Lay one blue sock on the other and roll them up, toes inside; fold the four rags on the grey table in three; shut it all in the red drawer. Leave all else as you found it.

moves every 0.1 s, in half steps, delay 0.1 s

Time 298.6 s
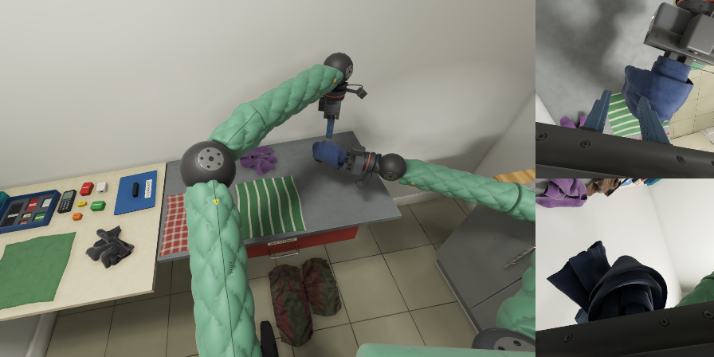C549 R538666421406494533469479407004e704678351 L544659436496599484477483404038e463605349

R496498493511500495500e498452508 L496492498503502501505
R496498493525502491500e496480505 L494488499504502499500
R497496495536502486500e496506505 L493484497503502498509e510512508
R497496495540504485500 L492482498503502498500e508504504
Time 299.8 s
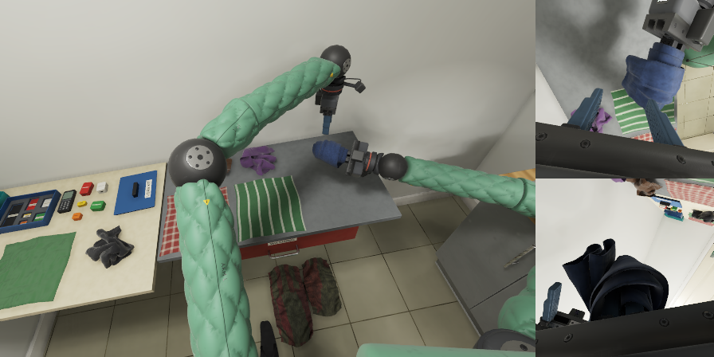C549 R539666422406495534469553421004e704673350 L542653437498600491473491404061e459601346

R498496497539502486500 L492484498504502499505
R498496497540502485500 L492484498504502499500
R498496497536502488500 L492484498503502498500
R498496497520500494500 L496490498502502499500
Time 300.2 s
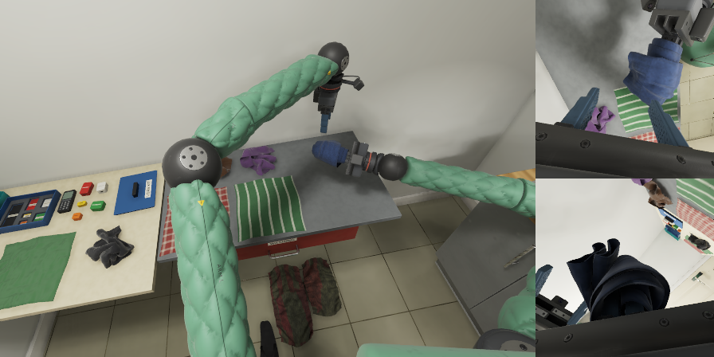C549 R539666422406495534475577441004e704673351 L540650437498600495471494404070e457599344

hold
hold
hold
hold
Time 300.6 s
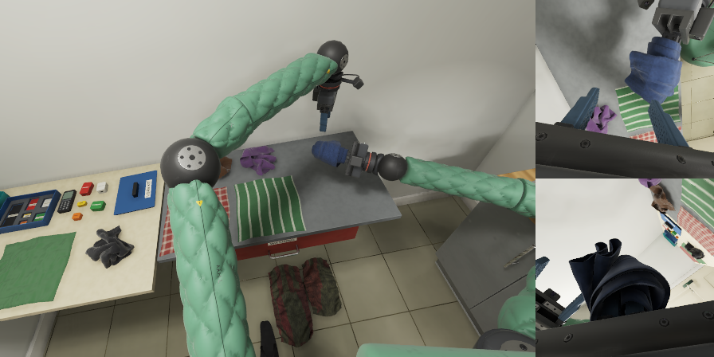C549 R539666422406495533477582448004e704673351 L540649438499600495470495405070e456599344

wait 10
R499496498489500505500 L494500484506500498504
R499496498477500508500 L491502472509500496508
R497496495472498509500 L488502467511502495500
R497498495471498510500 L489504469512502497504
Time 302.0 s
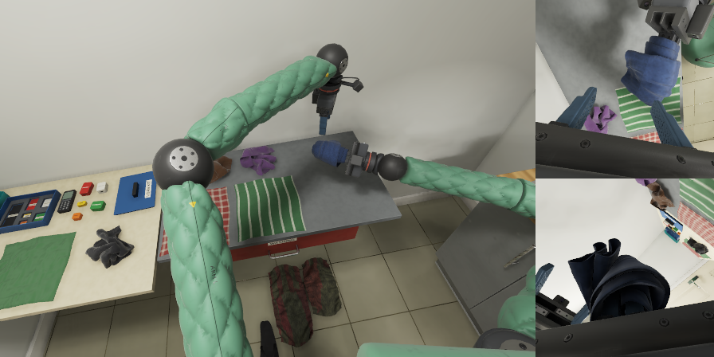C549 R539666422406495534474576441004e704674351 L539650435500600499470499405078e452598342

R499498498471498510500 L490504471511500498500
R500498500472498512500 L493504471509500496504
R501496497472500512500 L490504471511502495500
R498496497471500510500 L490504471511502495504
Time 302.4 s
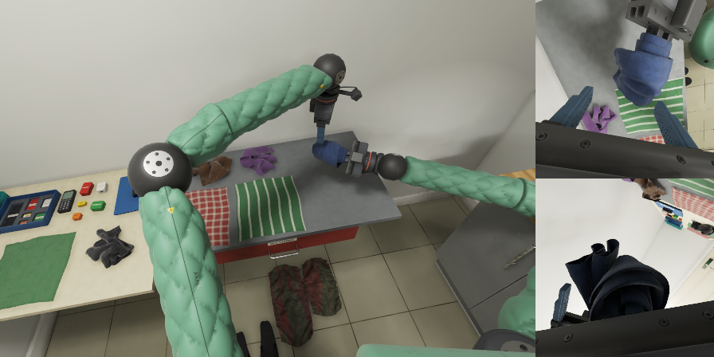C549 R539666422406495533470559425004e704673351 L537651429502600507469508405086e442595338

R498498497471498510500 L489504469511500495500
R498498497471498510500 L490504471511500498500e479500487
R498498497472498509500 L493506478511502498500e486502490
R501496497473498511500 L497506488511502495500e486508497
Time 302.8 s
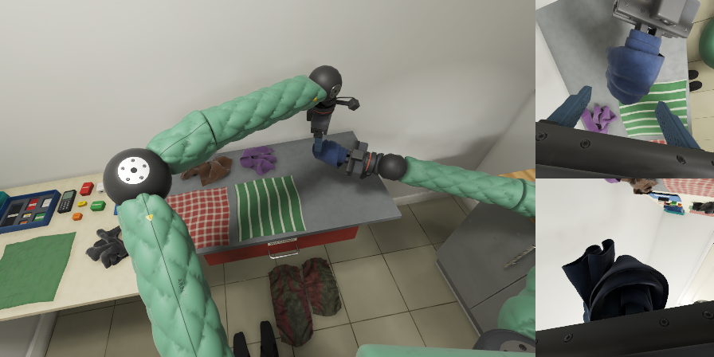C549 R539666422406495534467538414004e704674351 L535653423505599516469517406090e434594333

R499496498472498512500 L496508491511500495500
R498498497471498510500 L496510491509500496503
R498498497472498509500 L496508491509502496500
R498498497472500509500 L496506491511502495504
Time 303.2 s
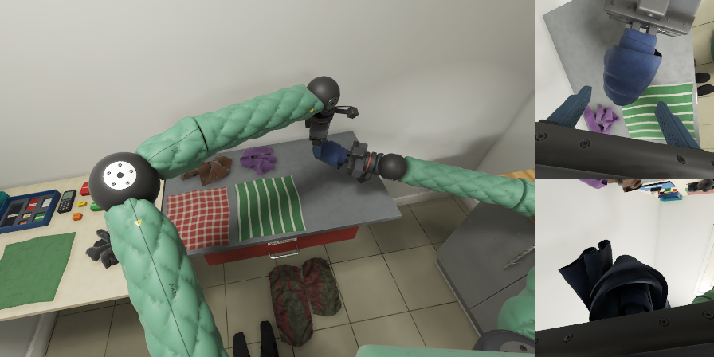C549 R539666422406495533466516407004e704673351 L535655421508597524469525408090e430593330

R498496497473500511500 L496508491512502497500
R497498495475498509500 L497510492511500498500
R498496497484498506500 L500520500506500498500
L503530508
